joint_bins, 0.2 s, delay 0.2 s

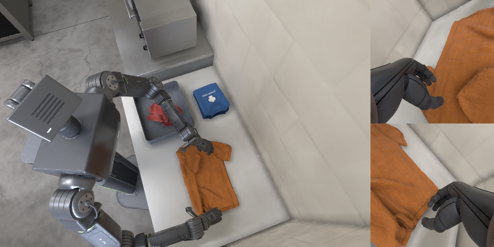R joints 16 31 -28 83 43 -47 -14, 525 -216 79, 1 0 -100, 87 50 1, 23, tips 13 22 104, 17 57 105, 3 57 105, -10 58 102, -23 59 92. L joints 25 33 -61 95 11 -50 46, 481 99 77, 4 -1 -100, -95 31 -4, 32, tips 12 -17 105, 17 -61 105, 3 -62 105, -10 -62 102, -23 -64 91. Torso joints 899. Base. Camera 450 -215 1208, -7 39 -92, 100 6 -5

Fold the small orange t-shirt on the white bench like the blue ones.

134 125 127 127 128 125 129 72 128 128 128 128 128 128 128 128 128 128 128 128 128 128 128 133 130 130 131 131 122 132 102 128 128 128 128 128 128 128 128 128 128 128 128 128 128 128 128 128 128 128
